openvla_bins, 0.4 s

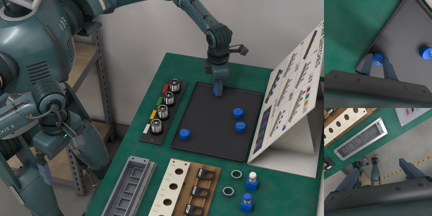R -227 128 1273, 4 73 68, -57 58 -58, 110. L 182 -64 1766, 5 72 69, 9 68 -72, 28. Base. Camera 1195, -4 -73 -68

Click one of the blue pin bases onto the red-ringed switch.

128 128 128 128 128 128 255 126 114 115 128 136 136 40 128 128 128
